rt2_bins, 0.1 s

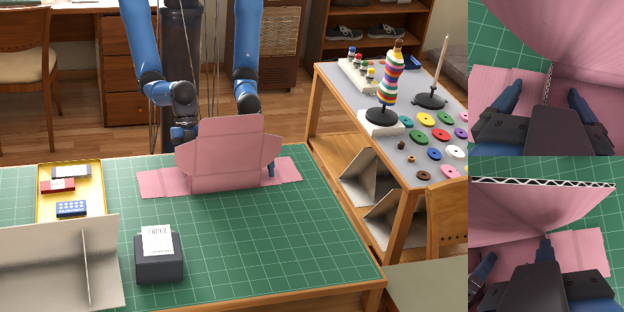R 689 -114 86, 48 1 -88, 1 -100 -1, 0. L 678 104 21, 57 1 -82, 2 -100 0, 93. Base. Camera 2184 -420 1190, -79 23 -57, 24 97 6

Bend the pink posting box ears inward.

0 128 128 128 128 128 128 255 130 128 131 129 117 128 1 128 128 128
